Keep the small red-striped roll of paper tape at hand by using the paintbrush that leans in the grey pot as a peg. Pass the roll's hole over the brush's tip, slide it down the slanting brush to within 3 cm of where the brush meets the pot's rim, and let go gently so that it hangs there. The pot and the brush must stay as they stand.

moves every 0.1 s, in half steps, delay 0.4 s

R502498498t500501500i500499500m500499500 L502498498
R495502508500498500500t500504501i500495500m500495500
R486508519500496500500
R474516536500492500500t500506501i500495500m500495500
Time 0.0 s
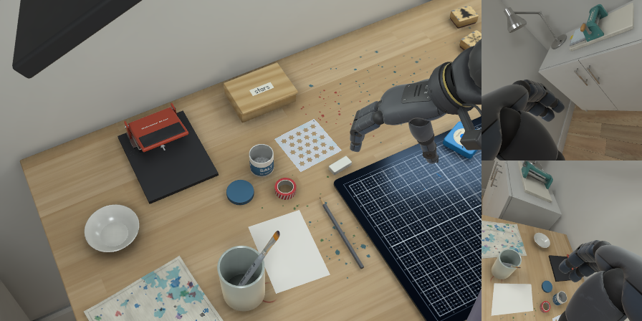C553 R538693397499600500406499534083t517489604i526592607m507592607e635657392 L410699230500600501594500466083t517511604i526408607m507408607e497684205

R461522553500486500500t500504501i500499500m500499500
R452528562500484500500t500511502i500494501m500497501
R449530567500484502500t500502500i500499500m500499500
R456526560500486502500t500508501i500494500m500497500
R468518543502490500500t500514501i500489500m500495500
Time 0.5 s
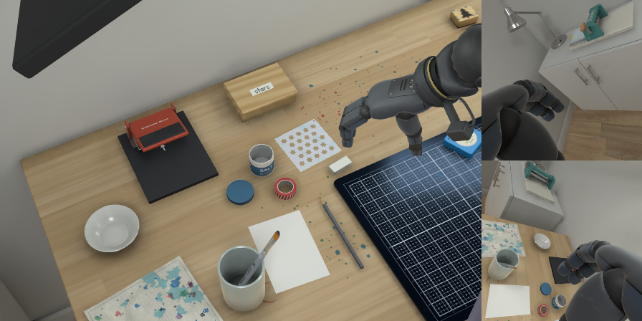C553 R534696403500600500404500529076t517495605i526586607m507586607e632656395 L410699230500600501594500466083t517511604i526408607m507408607e497684205

R479514534502492500500t500496499i500500499m500500499
R483512535502492502500i500503500m500503500e471508507
R478514538502492502500e473556493
R468520543500490500500e457590484
R461524551500488500500e438598478
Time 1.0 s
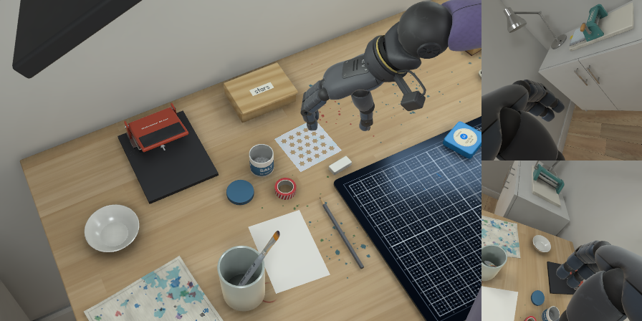C553 R521704418500600500401500516057t517507607i526580607m507580607e618644407 L410699230500600501594500466083t517511604i526408607m507408607e497684205

R454524556500486500500e422578480
R454526558500484500500
R459522554502486500500
R468518545502490500500
R479512534502492500500
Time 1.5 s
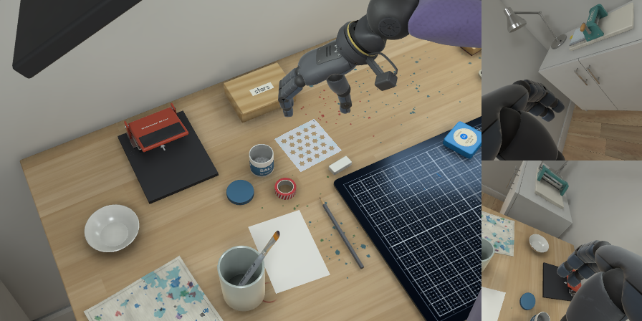C553 R513710431499600500400499507072t517497605i526584607m507584607e607658405 L410699230500600501594500466083t517511604i526408607m507408607e497684204

R486508523502494500500
R493504511
hold
hold
R502496498
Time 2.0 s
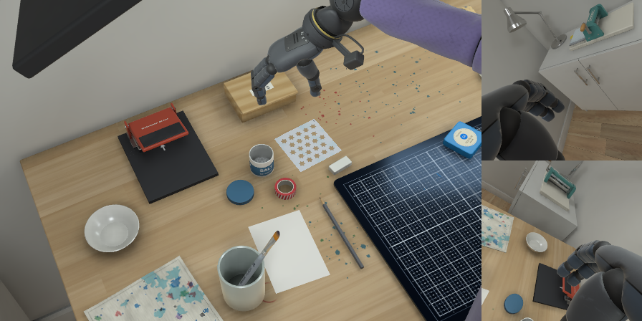C553 R503716444500600500400500495072t517497605i526584607m507584607e585665403 L410699230500600501594500466083t517511604i526408607m507408607e497684204

hold
R502500498 L502502498
R502510498e494516497 L502510498e498510496
R502522498e492532495 L502524498e497522494
R500532496e494542497 L500534498e497534494
R500540498e494546497 L500540498e497540494
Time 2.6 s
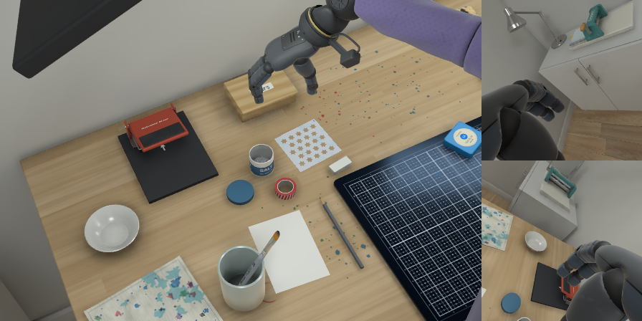C553 R502716445500600500400500495072t517497605i526584607m507584607e582665403 L410699230500600501594500466083t517511604i526408607m507408607e497684204

R502548498e492550495 L502548498e499544494
R502546498e492548495 L502548498e500542496
R502540498e494544497 L502540498e498540496
R502536498e496542500 L502536498e496538498
R502536496e496542500 L502538498e496540498
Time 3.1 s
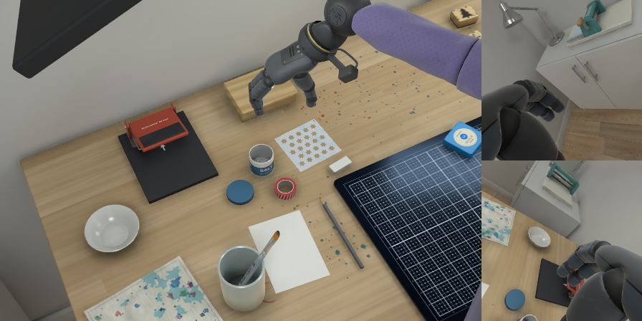C553 R502726445500600500400500495072t517497605i526584607m507584607e581674402 L410708230500600501594500466083t517511604i526408607m507408607e497692203

R502534498e496542500 L502538498e496540498
R502536498e496542500 L502538498e496540498
R502536498e496542502 L502536498e494538497
R502536498e496542502 L502536498e494540497
R502534498e498542502 L502536498e494540497
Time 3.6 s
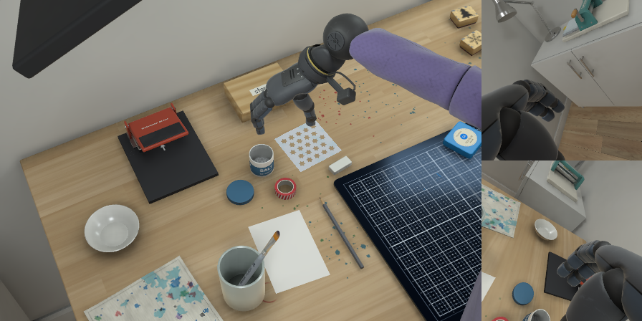C553 R502738445500600500400500495072t517497605i526584607m507584607e581687402 L410721230500600501594500466083t517511604i526408607m507408607e497703201

R502534498e498542502 L502536498e494540497
R502534498e498542502 L500536498e494540497
R500538498e496544502 L500540498e494540495
R500538498e496544502 L502538498e494542495
R502538498e498544502 L502538498e496542496
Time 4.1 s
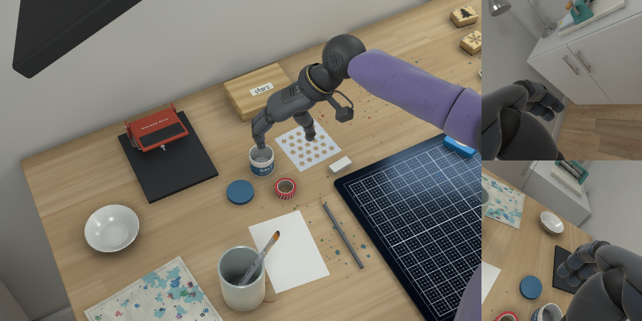C553 R502749445500600500400500495072t517497605i526584607m507584607e581699402 L410732230500600501594500466083t517511604i526408607m507408607e497715200

R502536498e498544502 L502536498e494540495
R502534496e498544502 L502534498e494540495
R502528498e500542504 L502530498e493538493
R502518498e502534504 L502520498e491532493
R502508498e500520502 L502508498e492516495
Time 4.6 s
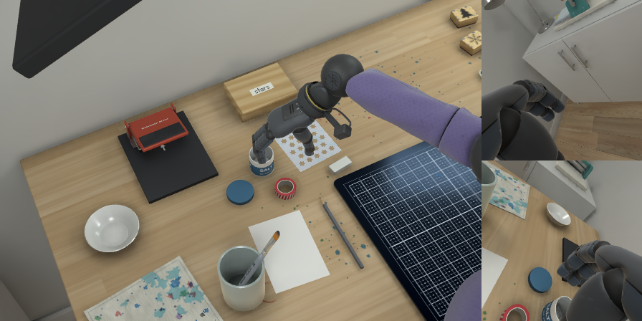C553 R502760445500600500400500495072t517497605i526584607m507584607e581711402 L410743230500600501594500466083t517511604i526408607m507408607e496726199

R502498498 Le496502498
L502496498
hold
hold
hold
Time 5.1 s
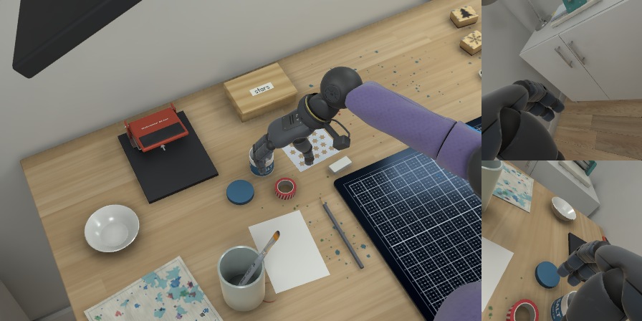C553 R502766445500600500400500495072t517497605i526584607m507584607e582720403 L410749230500600501594500466083t517511604i526408607m507408607e495736197

R500514498t500506500i500490500m500490500
R500530496
R498546496t500505500i500496499m500496499
R498556496t500503500
R500556496t500508501i500495500m500498500
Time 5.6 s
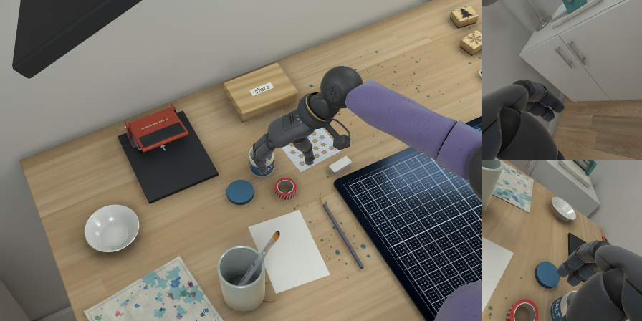C553 R502766445500600500400500495071t517497605i526584607m507584607e582720403 L410749230500600501594500466083t517511604i526408607m507408607e495735196

R502548496t500503500i500498500m500498500
R502534498t500509500i500493500m500496500
R502522498t500498500i500499500m500499500
R500510498t500498500i500501500m500501500
hold
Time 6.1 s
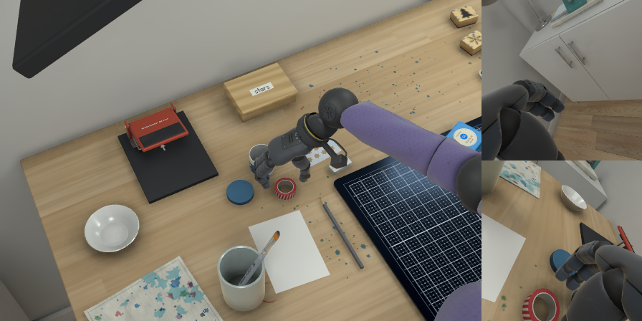C553 R501781445500600500400500495053t517506606i526575607m507575607e578724400 L410749230500600501594500466083t517511604i526408607m507408607e495735196

Ri500501500m500501500
hold
hold
R502498498
R504496498
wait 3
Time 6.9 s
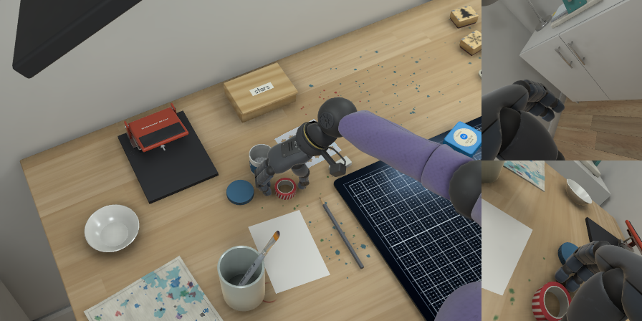C553 R501785445500600500400500495052t517506606i526574606m507574606e575726399 L410749230500600501594500466083t517511604i526408607m507408607e495735196

Rt500511500i500488500m500488500
hold
Rt500510500i500493500m500493500
Rt500499500i500499500m500499500
Rt501503499i500497499m500498499
Rt501508498i500493498m500496499
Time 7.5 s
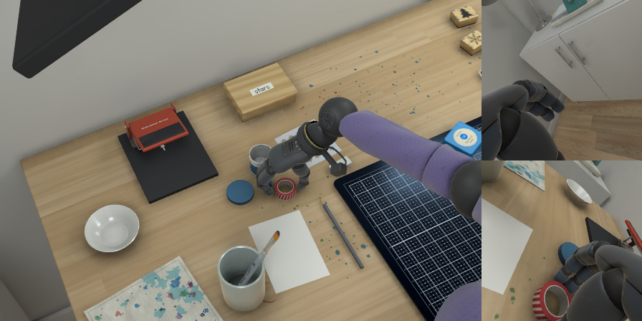C553 R501785445500600500400500495041t517511606i526568607m507568607e576726399 L410749230500600501594500466083t517511604i526408607m507408607e495735196

Rt501512498i500491498m500495499
Ri500492498
R502486496t502513498i500490498m500494499
R502468496
R502446498500500502500t503513498
R500424496i500491498
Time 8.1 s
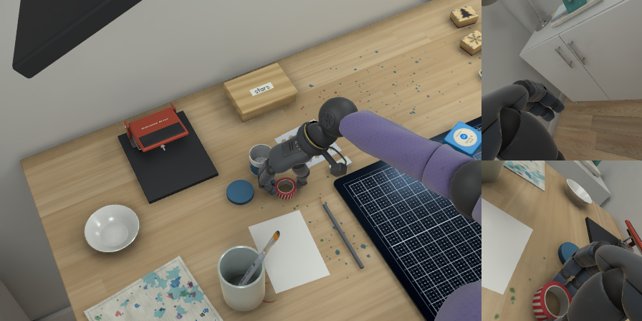C553 R501785445500600500400500495035t516514605i526564606m507564606e576726399 L410749230500600501594500466083t517511604i526408607m507408607e495735196

R503410494498502504500
R503402490495504508500
R504400484495506512500
R504400480495506514500
R503408466493506513500
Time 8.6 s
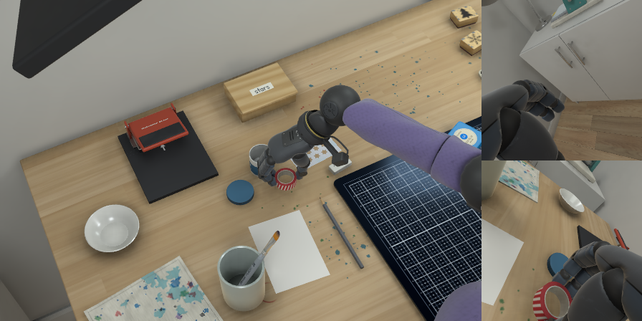C553 R501774444499600500400499495034t515514605i526564606m507564606e581723401 L410749230500600501594500466083t517511604i526408607m507408607e495735196

R503422446493508515500
R505438428490510517500
R506454416488512521500
R505470408488512523500
R505482408490510521500t504513498
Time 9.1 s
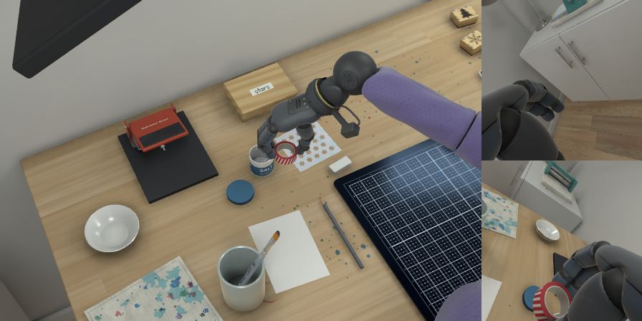C553 R502748439489599496401489501034t515514605i526564606m507564606e591718404 L410749230500600501594500466083t517511604i526408607m507408607e495735196

R506490416492508519500
R505494428493508515500
R503496444493506511500
R504498460495504508500
R502500476497502506500
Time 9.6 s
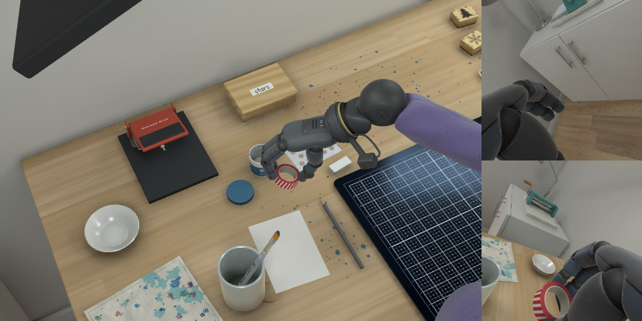C553 R502737417469594489405471513034t516514605i526564606m507564606e604725396 L410749230500600501594500466083t517511604i526408607m507408607e495735196

hold
hold
hold
R499506488
R496514478498500502500
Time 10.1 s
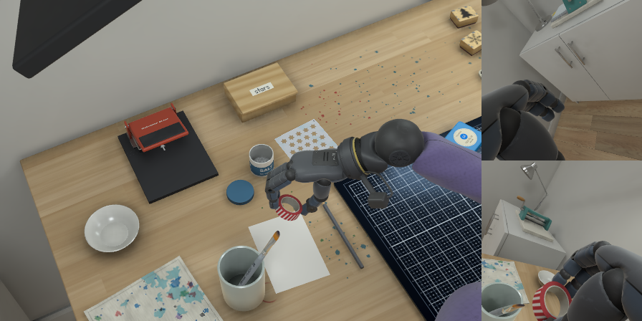C553 R503737403459590486410462520034t516514605i526564606m507564606e609732387 L410749230500600501594500466083t517511604i526408607m507408607e494735196

R492522477
R488528479
R485532485
R483534486
R481532488e482520482
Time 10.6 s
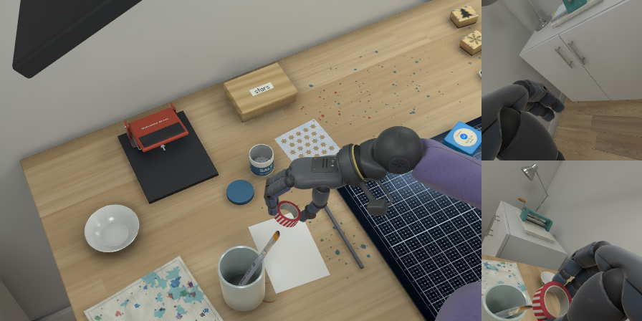C553 R502739401458590486410461520034t516514605i526564606m507564606e609734386 L410749230500600501594500466083t517511604i526408607m507408607e495735196

R483532490
R485534491
R485534491
R487532493
R489528493
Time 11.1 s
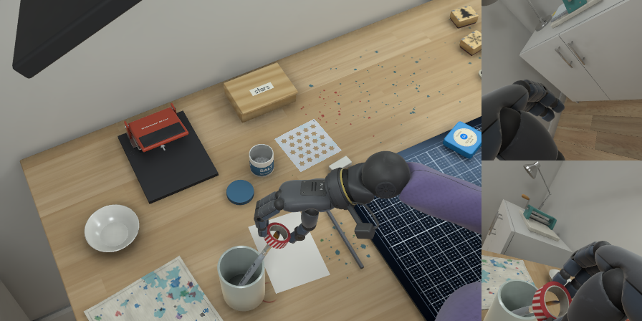C553 R497748397458590485410461520034t516514605i526564606m507564606e605738381 L410749230500600501594500466083t517511604i526408607m507408607e495735196

R492522495
R496514496
hold
R500498498
hold
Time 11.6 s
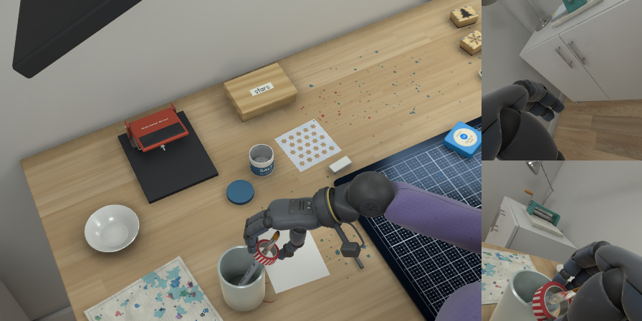C553 R492758394458590485410461520034t516514605i526564606m507564606e602741378 L410749230500600501594500466083t517511604i526408607m507408607e495735196

hold
Rt503510499i500493498m500496499
Rt501503500i500498500m500499500
Rt500499500i500501500m500501500
Rt500497500i500503500m500503500
Rt500496500i500505500m500505500
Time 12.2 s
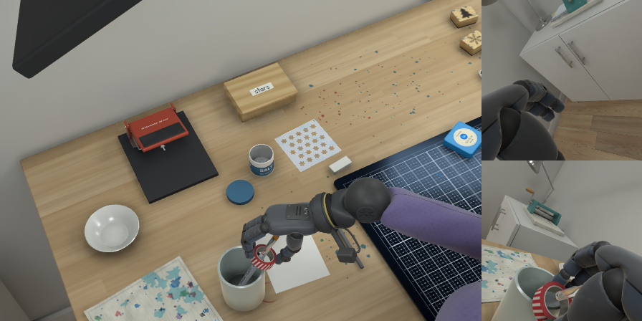C553 R491760394458590485410461520035t516514605i526564606m507564606e602742377 L410749230500600501594500466083t517511604i526408607m507408607e495735196

Rt500492500i500511500m500509500
Rt500495500i500508500
hold
R504496500i500501500
R510486503
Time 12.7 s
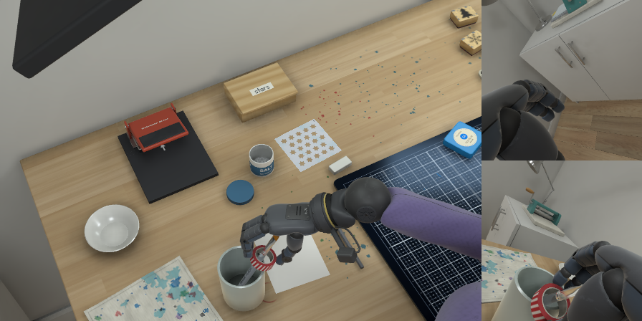C553 R492760394458590485410461520043t516509606i526568607m507568607e602742377 L410749230500600501594500466083t517511604i526408607m507408607e495735196

R515470507
R525454510
R533442515
R538430518
R540424518
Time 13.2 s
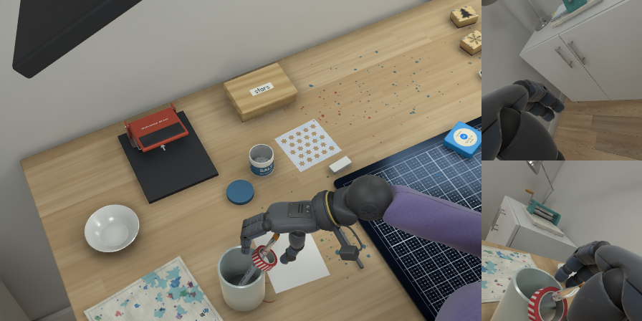C553 R493758394458590485410461520054t516505606i526574607m507574607e602742378 L410749230500600501594500466083t517511604i526408607m507408607e495735196

R535428515
R527436513e508482519
R519444508
R516452506
R512464503
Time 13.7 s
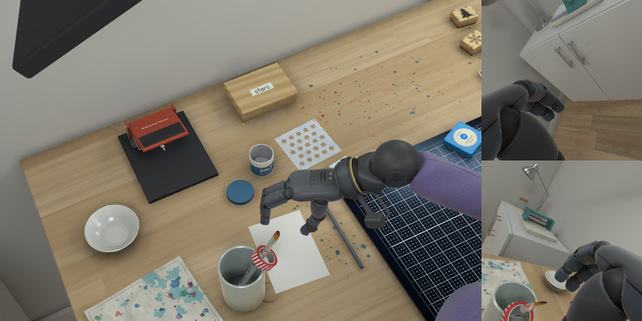C553 R502741399458590485410461520054t516505606i526574607m507574607e609735384 L410749230500600501594500466083t517511604i526408607m507408607e495735196

R510474503
R506484501
hold
hold
hold
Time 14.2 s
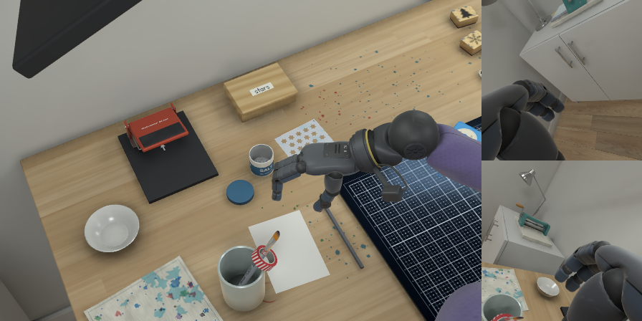C553 R506728401458590485410461520054t516505606i526574607m507574607e611731388 L410749230500600501594500466083t517511604i526408607m507408607e494735196

hold
hold
hold
hold
hold
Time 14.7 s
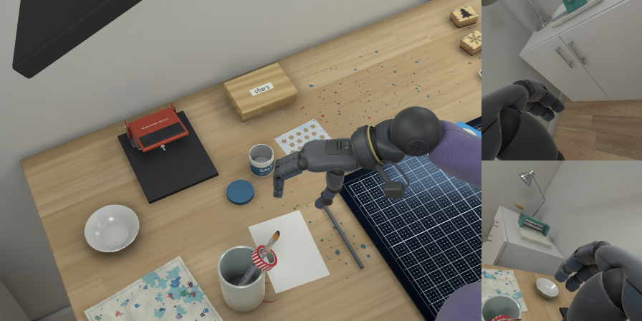C553 R507727401458590485410461520054t516505606i526574607m507574607e611730389 L410749230500600501594500466083t517511604i526408607m507408607e495735196

hold
hold
hold
hold
hold
